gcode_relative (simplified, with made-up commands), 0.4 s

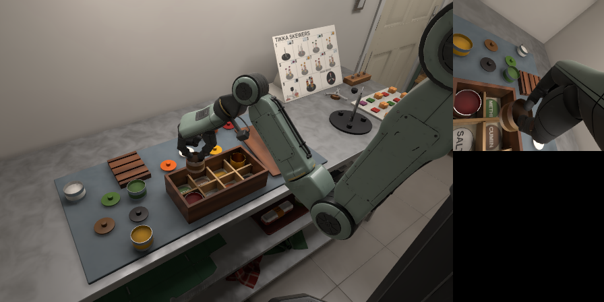R 539 -113 155, 10 -15 -98, 94 35 5, 2, tips 21 41 146, 22 72 147, 8 52 86, -13 49 77. Base. Camera 255 468 704, 24 -73 -64, -94 -35 5

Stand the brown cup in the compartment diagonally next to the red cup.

G91 G1 X-8.3 Y-19.5 Z-12.2 A0.0 B-0.1 C0.2 S19.9
M100 (ring) 0.0 0.0 0.9
